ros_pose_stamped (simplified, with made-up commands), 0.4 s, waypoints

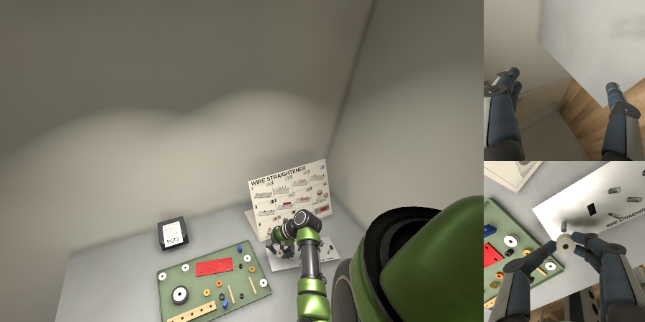R 443 -424 888, 1 0 -100, -67 -74 -1, 22, tips 0 -19 145, 12 19 146, -12 20 147. L 401 277 1037, 73 12 -67, -66 -12 -74, 126, tips 0 75 145, 12 -74 147, -12 -74 147. Base. Camera 106 -44 1771, 67 -39 -63, -51 -86 0
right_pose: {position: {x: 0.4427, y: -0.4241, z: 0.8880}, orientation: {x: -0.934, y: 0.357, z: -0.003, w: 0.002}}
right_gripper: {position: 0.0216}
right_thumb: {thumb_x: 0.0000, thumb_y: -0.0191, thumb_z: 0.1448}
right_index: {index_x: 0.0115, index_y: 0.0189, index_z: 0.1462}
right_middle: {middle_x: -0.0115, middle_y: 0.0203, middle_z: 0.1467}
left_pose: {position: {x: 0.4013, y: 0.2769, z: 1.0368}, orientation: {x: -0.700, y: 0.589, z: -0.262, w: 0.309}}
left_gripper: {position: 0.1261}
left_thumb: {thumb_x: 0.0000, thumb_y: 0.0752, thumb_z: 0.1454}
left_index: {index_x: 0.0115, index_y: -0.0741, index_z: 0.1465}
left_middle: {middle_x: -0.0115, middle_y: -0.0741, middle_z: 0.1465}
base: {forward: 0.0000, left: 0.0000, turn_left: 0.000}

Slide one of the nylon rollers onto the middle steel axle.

right_pose: {position: {x: 0.4183, y: -0.5623, z: 0.8832}, orientation: {x: -0.979, y: 0.203, z: -0.003, w: 0.001}}
right_gripper: {position: 0.0070}
right_thumb: {thumb_x: 0.0000, thumb_y: -0.0118, thumb_z: 0.1425}
right_index: {index_x: 0.0115, index_y: 0.0129, index_z: 0.1444}
right_middle: {middle_x: -0.0115, middle_y: 0.0132, middle_z: 0.1446}
left_pose: {position: {x: 0.4013, y: 0.2763, z: 1.0370}, orientation: {x: -0.700, y: 0.589, z: -0.262, w: 0.309}}
